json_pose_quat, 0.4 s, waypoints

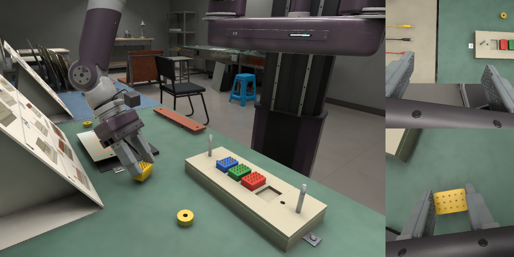R 459 -136 39, -13 53 -84, 97 25 1, 43. L 302 378 352, 53 -23 -82, -40 -92 -1, 94. Base. Camera 749 232 324, -73 -56 -39, -62 79 2
{"right": {"position": [0.459, -0.136, 0.039], "rotation": [0.222, -0.585, -0.760, -0.178], "gripper": 0.043}, "left": {"position": [0.302, 0.378, 0.352], "rotation": [0.060, 0.933, -0.196, 0.297], "gripper": 0.094}, "base": [0.000, 0.000, 0.000]}

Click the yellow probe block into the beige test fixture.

{"right": {"position": [0.442, -0.087, 0.082], "rotation": [0.217, -0.622, -0.729, -0.186], "gripper": 0.034}, "left": {"position": [0.301, 0.378, 0.352]}}
